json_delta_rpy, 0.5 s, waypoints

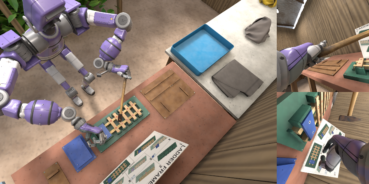R 738 -252 902, 74 -53 -41, 58 81 0, 3, tips 17 34 106, 19 60 107, 6 43 73, -10 40 65. L 595 161 886, 78 12 -62, -50 -49 -72, 0, tips 64 -96 79, 22 -37 62, 5 -41 52, -12 -41 47. Base. Camera 903 -226 1770, -23 37 -90, 75 65 8

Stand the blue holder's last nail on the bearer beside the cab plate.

{"right": {"position": {"x": -43.7, "y": -102.9, "z": -31.7}, "rotation": {"roll": 0.1, "pitch": -0.2, "yaw": -6.2}, "grip": 0.07, "thumb": {"thumb_x": 0.0, "thumb_y": -3.0, "thumb_z": 1.0}, "index": {"index_x": -0.2, "index_y": 3.5, "index_z": 1.1}, "middle": {"middle_x": -0.3, "middle_y": 0.1, "middle_z": 1.5}, "ring": {"ring_x": -0.1, "ring_y": -0.1, "ring_z": 1.1}}, "left": {"position": {"x": 0.1, "y": -0.2, "z": 1.1}, "rotation": {"roll": -1.2, "pitch": -0.6, "yaw": 0.0}, "thumb": {"thumb_x": 0.1, "thumb_y": 0.6, "thumb_z": 0.8}, "index": {"index_x": 0.5, "index_y": -2.3, "index_z": -3.1}, "middle": {"middle_x": 0.0, "middle_y": -3.8, "middle_z": 0.3}, "ring": {"ring_x": 0.2, "ring_y": -0.9, "ring_z": -1.2}}, "base": {"forward": -0.1, "left": -0.1, "turn_left": 0.0}}
